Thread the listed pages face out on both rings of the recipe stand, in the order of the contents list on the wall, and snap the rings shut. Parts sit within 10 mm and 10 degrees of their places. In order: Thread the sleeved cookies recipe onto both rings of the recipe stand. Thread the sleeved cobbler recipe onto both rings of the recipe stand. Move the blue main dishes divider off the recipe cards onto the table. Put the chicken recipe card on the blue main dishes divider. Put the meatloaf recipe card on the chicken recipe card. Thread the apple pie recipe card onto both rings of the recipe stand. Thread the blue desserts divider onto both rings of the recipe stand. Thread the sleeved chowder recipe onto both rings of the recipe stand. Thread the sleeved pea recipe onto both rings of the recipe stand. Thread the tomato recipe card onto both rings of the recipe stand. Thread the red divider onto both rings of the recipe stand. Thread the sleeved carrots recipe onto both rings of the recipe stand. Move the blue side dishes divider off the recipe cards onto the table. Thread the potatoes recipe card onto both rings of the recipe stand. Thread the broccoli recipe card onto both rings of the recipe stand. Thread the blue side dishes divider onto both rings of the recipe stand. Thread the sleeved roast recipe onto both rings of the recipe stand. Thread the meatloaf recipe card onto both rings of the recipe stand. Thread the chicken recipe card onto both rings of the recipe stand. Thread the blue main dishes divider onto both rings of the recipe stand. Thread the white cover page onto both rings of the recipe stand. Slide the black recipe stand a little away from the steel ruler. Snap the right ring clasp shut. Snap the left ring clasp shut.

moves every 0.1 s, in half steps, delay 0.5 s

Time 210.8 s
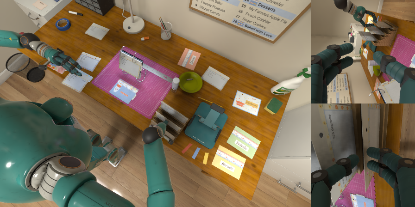C570 R508702288523593530444537426011t500485645i512514647m488513646e498615203 L409650346583528452471596507030t500524646i512477647m488477647e285631376

Rt500505500i500495500m500495500
hold
Rt500505500i500495500m500495500
Rt500505500i500495500m500495500
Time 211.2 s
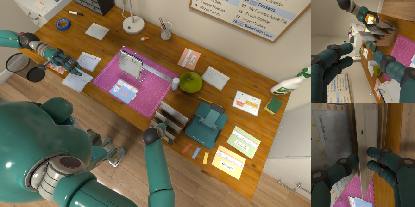C570 R507705287523593530444537426011t500485645i512514647m488513646e498618203 L409650346583528452471596507030t500524646i512477647m488477647e285631376

Rt500505500i500495500m500495500
Rt500503499i500498499m500498499
Rt500506496i500496497m500496497
Rt500510494i500493496m500493496
hold
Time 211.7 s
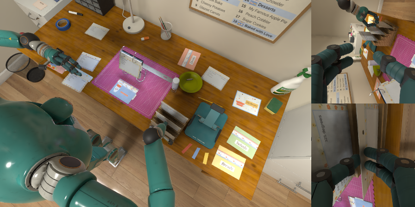C570 R507705287523593530444537426002t500490646i512509647m488509647e498618203 L409650346583528452471596507030t500524646i512477647m488477647e285631376

Rt500510496i500492497m500492497
hold
hold
R500492502497500503500m500493497
R503480503491500506500
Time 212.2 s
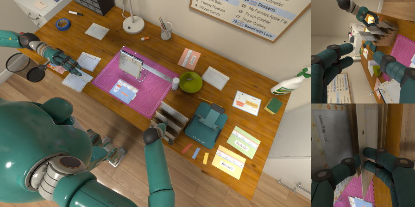C570 R507705287522593530444537426000t500492645i512507646m488507646e498618203 L409650346583528452471596507030t500524646i512477647m488477647e285631376

R505468503484500510500
R505462503477500516500
R506450507470500520500
R504436507469500523500
R501420506475498517500
R499408504485500512500
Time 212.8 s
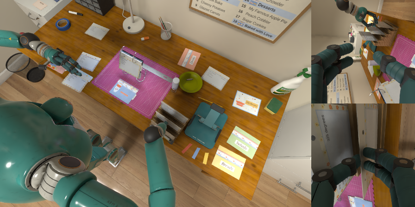C570 R508703288520594527444534425000t500492645i512507646m488507646e499618204 L409650346583528452471596507030t500524646i512477647m488477647e285631376

R486408512488508518500
R471418524484514527500
R458442536482520536500
R447466545482526542500
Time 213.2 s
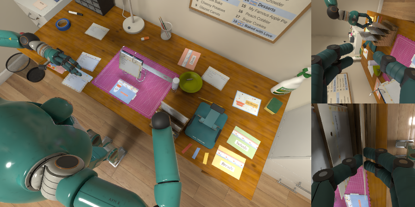C570 R508693288506599508440510421000t500493645i512507646m488507646e502621210 L409650346583528452471596507030t500524646i512477647m488477647e285631376

R440482547480532544500
R435486546480532544500
R435490546482532544500
R435490546485534545500
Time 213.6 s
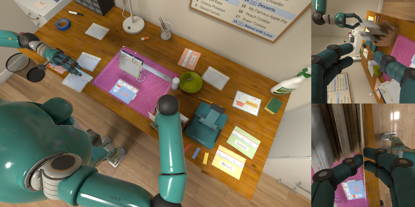C570 R504674291491600498436493423000t500493645i512507646m488507646e504622218 L409650345583528452471596507030t500524646i512477647m488477647e285631376

R437490545487532545500
R439490543487532545500
R440492540487530547500
R442492540488528549500
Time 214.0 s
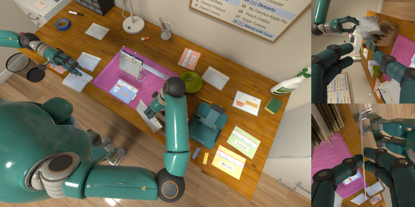C570 R491668301459591491429462441000t500493645i512507646m488507646e507629233 L409650346583528452471596507030t500524646i512477647m488477647e285631376

R442492540486526549500
R444490537486524549500
R444492537486524549500
R444492537484522550500
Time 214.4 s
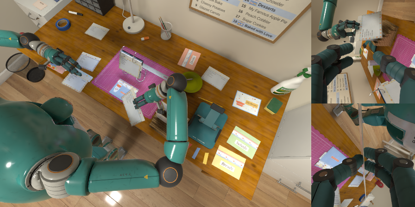C570 R477665311430571496435433463000t500494645i512507646m488507646e507636241 L409650346583528452471596507030t500524646i512477647m488477647e285631376

R444492537483522548500
R447492534484522543500
R459494525488518532500
R473496515493512522500
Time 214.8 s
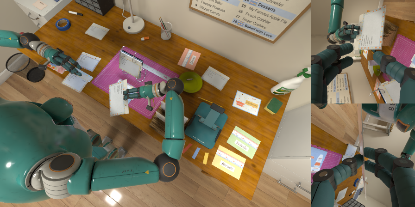C570 R464662320409541506458411481000t500494645i512507646m488507646e506645243 L409650346583528452471596507030t500524646i512477647m488477647e285631376

R487498507497506511500
hold
R500500500
hold
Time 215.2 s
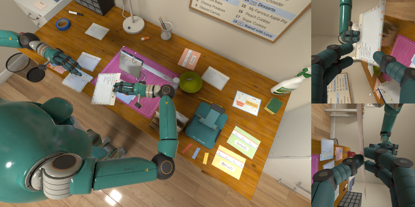C570 R452660328402509519490401497000t500494645i512507646m488507646e503656243 L409650346583528452471596507030t500524646i512477647m488477647e285631376

L500502500500500498500
L502510500498500492500
L506520499496498483500
L512538499493498471500
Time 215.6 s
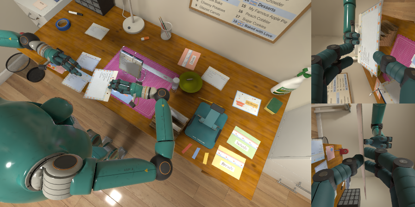C570 R449659330403500524500400500000t500494645i512507646m488507646e501660242 L409650346583528452471596507030t500524646i512477647m488477647e285631376

L516548500492498461500
L524552496491496457500
L530544490490496459500
L537526484493498473500
L541508481
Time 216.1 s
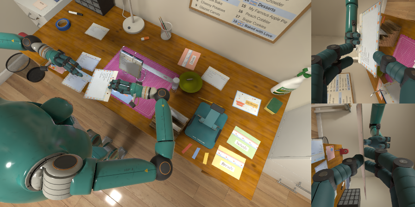C570 R449659330403500524500400500000t500494645i512507646m488507646e501660242 L409652345585522452477597505030t500524646i512477647m488477647e285637375

L537498482500500498500
L526498487500500500500
L514500492
Rt500508496i500491496m500492497
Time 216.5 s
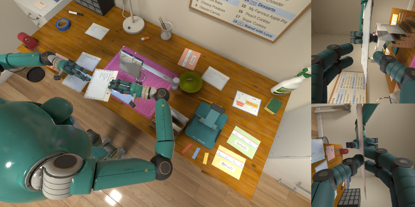C570 R449659330403500524500400500000t500494645i512507646m488507646e501660242 L414661344588493453506600498030t500524646i512477647m488477647e288669365

L500500500
hold
Lt500496500i500504500m500504500
Lt500495500i500505500m500505500
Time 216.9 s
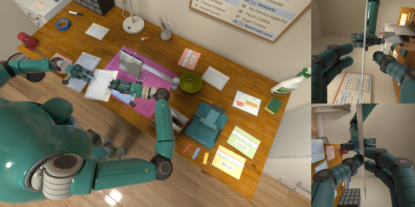C570 R449659330403500524500400500000t500494645i512507646m488507646e501660242 L422662341588488453512599496030t500524646i512477647m488477647e296675365

Lt500495500i500505500m500505500
Lt500495500i500505500m500505500
Lt500495500i500505500m500505500
Lt500495500i500505500m500505500
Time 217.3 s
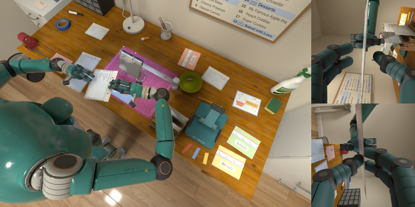C570 R449659330403500524500400500000t500494645i512507646m488507646e501660242 L422662340588488453511599497030t500524646i512477647m488477647e296675366

Lt500495500i500505500m500505500
Lt500495500i500505500m500505500
Lt500495500i500505500m500505500
Lt500495500i500505500m500506500
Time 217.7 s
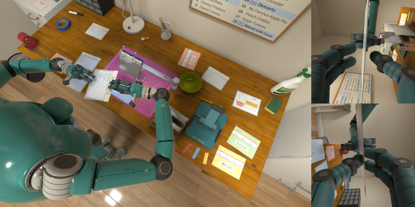C570 R449659330403500524500400500000t500493645i512507646m488507646e501660242 L422662340588488453511599497019t500518646i512482647m488482647e296675366

Lt500495500i500505500m500506500
Lt500499500i500501500m500501500
Lt500494497i500504498m500505498
Lt500488493i500509495m500509495
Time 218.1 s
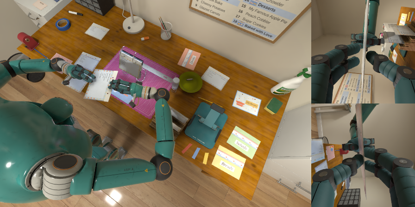C570 R449659330403500524500400500000t500493645i512507646m488507646e501660242 L422662340588488453511599497007t500512646i512488647m488488647e296675366

Lt500484491i500512494m500512493
Lt500486492i500511495m500511494
Lt500486493m500512495
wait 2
Rt500504498i500496498m500496498
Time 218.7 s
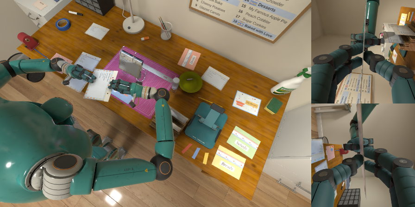C570 R449659330403500524500400500000t500493645i512507646m488507646e501660242 L422662340588488453511599497000t500507645i512493646m488493646e296675366

Rt500501500i500499500m500500501
Rt500499500i500502500m500502500
Rt500497500i500503500m500503500
Rt500496499i500504499m500504499
Rt500492500i500508500m500508500
Rt500484500i500515500m500515500
Rt500478500i500522500m500522500
Rt500474500i500526500m500526500
Rt500473500i500528500m500528500
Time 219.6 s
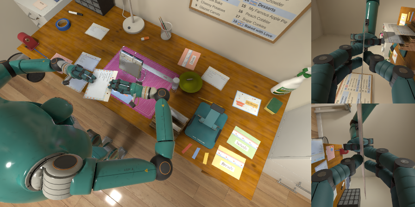C570 R449659330403500524500400500001t500491645i512509646m488509647e501660242 L422662340588488453511599497000t500507645i512494646m488494646e296675366

Rt500472500i500528500m500528500
Rt500472500i500528500m500526500
Rt500483500m500520499
Rt500489499i500511499
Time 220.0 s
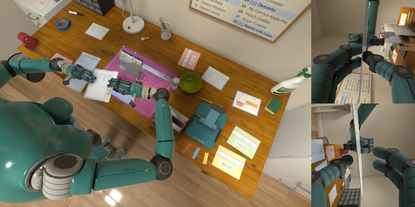C570 R449659330403500524500400500038t500472645i512527646m488527647e501660242 L422662340588488453511599497000t500506645i512494646m488494646e296675366

Rt500494499
Rt500496500
Rt500499500i500501500
hold
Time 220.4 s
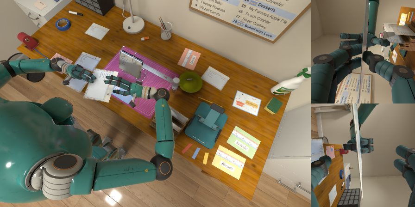C570 R449659330403500524500400500106t500437646i512561647m488560647e501660242 L422662340588488453511599497000t500506645i512494646m488494646e296675366

Rt500501500
hold
hold
hold
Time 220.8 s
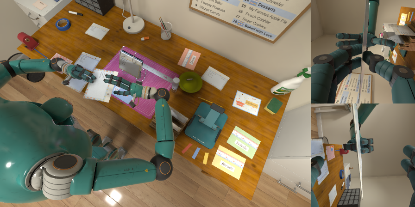C570 R449659330403500524500400500121t500430645i512568646m488568646e501660242 L422662340588488453511599497000t500506645i512494646m488494646e296675366

R502500500 L494500501
R506500499 L486502503
R510500498 L478500512499496504500
R514500497 L474496527496492509500
R519500495 L486492543492484517500
R524500496500502500500 L508488554489474523500
R526502495500504500500 L523484558490468525500
R526504495498508499500 L530484560489466523500
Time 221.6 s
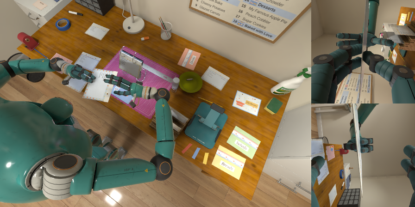C570 R449659330403500524500400500120t500431645i512568646m488568646e502660242 L421662341588489453511599497000t500506645i512494646m488494646e295675365

R524506496498514499500 L533484557488464518500
R516506498498520499500 L537484555487462516500
R508506500495522497500 L542484551487462514500
R505506503493522496500 L548484550485462512500e567422534
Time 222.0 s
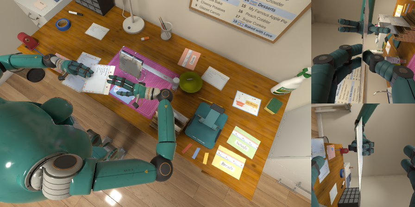C570 R453659329403500524500400500120t500431645i512568646m488568646e502659241 L419661349593497465500600493000t500506645i512494646m488494646e289664369

R501508506493524496500 L552484549481462513500e576436530
R498508507495524495500 L556482548479464514500e579442525
R495506505495522495500 L556482548477470516500e575436518
R495506505493522496500 L550480549474478521500
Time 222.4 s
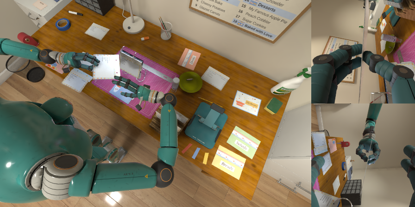C570 R458660329406501534499400502120t500431645i512568646m488568646e502658235 L426657362599509490490598482000t500506645i512494646m488494646e295642380

R495508505493522496500 L536480551474486529500
R493506506495522497500 L521480550476494535500
R495504503495520497500 L510480545479498532500
R498504500498516499500 L502482532486498524500
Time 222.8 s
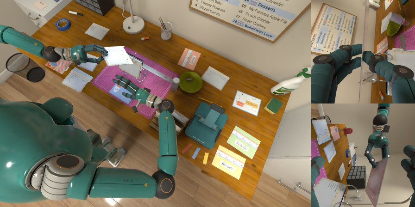C570 R459662330413506549497400507120t500431645i512568646m488568646e503655227 L437654373597518515488593466000t500506645i512494646m488494646e310627386

R498504500498512500500 L500488525491500521500
R499504502498510500500 L499496519491502521500
R498504500498510499500 L499490527494498518500e549408448
R500504500498510499500 L500486531498496515500e525462477
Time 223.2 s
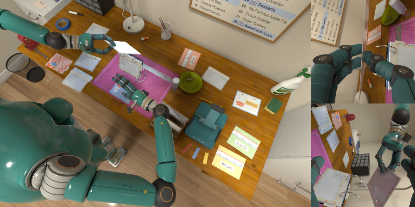C570 R458664332422511562496401512120t500431645i512568646m488568646e503651221 L445651384589540520475582448000t500506645i512494646m488494646e322607385

R498502500500510500500 L499488527496498516500e500514508
R498504500500510500500 L495500522492500518500e495536522
R498500500500510500500 L497492521494500518500
R500504498498510500500 L503494520495498520500
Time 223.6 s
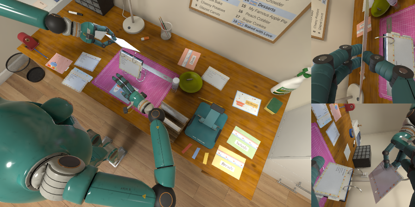C570 R457664332429513569497401515120t500431645i512568646m488568646e502650218 L445649390581556515461572442000t500506645i512494646m488494646e329586377

R500506498499514502500 L515500527490492527500
R498506499499520502500 L529504534490486532500
R498506500498520500500 L541514523489484530500
R498506500498516500500 L543522506492484525500
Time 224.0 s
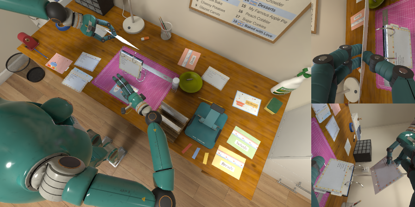C570 R457665332434514574497401516120t500431645i512568646m488568646e502649215 L445647396574566515454565439000t500506645i512494646m488494646e332584376

R498504500500512500500 L538528494494486518500
R498502499500510500500 L530528490497490511500
R498500500498508499500 L522522490498492507500
L513514495499494504500
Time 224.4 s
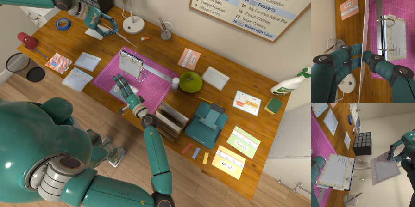C570 R457666332443514581500401517120t500431645i512568646m488568646e501648212 L447647402559580514446551433000t500506645i512494646m488494646e341587377

R500500500500502500500 L506506499
L502502500
hold
hold
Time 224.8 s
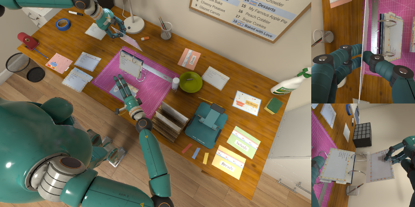C570 R457667332451514586502402518120t500431645i512568646m488568646e500647210 L455652401546588514447540425000t500506645i512494646m488494646e357590374

hold
Le497516511
L500500500498502500500e493532520
L500502500t500487494m500512494e491542523
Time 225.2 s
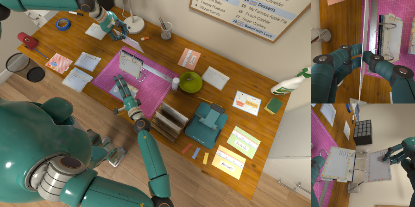C570 R457667333453515587502402518120t500431645i512568646m488568646e500646210 L457654400543589515448538424000t500506645i512494646m488494646e360591373

L500498500500500500500e493544520
Le494544518
Le496548517
L502504500e500550516
